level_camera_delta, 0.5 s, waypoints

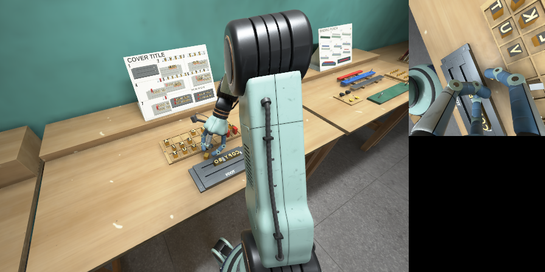R 13 514 450, -29 88 -36, 43 46 78, 29, tips 0 17 119, 22 13 146, -21 12 147. Base. Camera 577, 0 69 72, 100 0 0

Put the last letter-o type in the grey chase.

R496508517484477501507t500511485i500500500m500500500
